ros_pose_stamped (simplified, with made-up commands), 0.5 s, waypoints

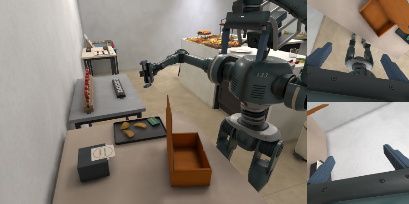R 516 -339 354, 71 69 18, -2 -24 97, 110. L 437 125 524, 0 0 -100, 0 -100 0, 110. Base. Camera 1015 470 657, -51 -74 -44, -82 58 -3
right_pose: {position: {x: 0.5159, y: -0.3387, z: 0.3536}, orientation: {x: 0.295, y: 0.568, z: 0.729, w: 0.242}}
right_gripper: {position: 0.1100}
left_pose: {position: {x: 0.4373, y: 0.1249, z: 0.5242}, orientation: {x: 1.000, y: 0.001, z: 0.001, w: 0.001}}
left_gripper: {position: 0.1100}
base: {forward: 0.0000, left: 0.0000, turn_left: 0.000}

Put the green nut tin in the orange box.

right_pose: {position: {x: 0.5307, y: -0.3533, z: 0.1623}, orientation: {x: 0.746, y: 0.144, z: 0.634, w: -0.144}}
left_pose: {position: {x: 0.4372, y: 0.1249, z: 0.5242}, orientation: {x: 1.000, y: 0.001, z: 0.001, w: 0.001}}
base: {forward: -0.0003, left: -0.0003, turn_left: 0.000}
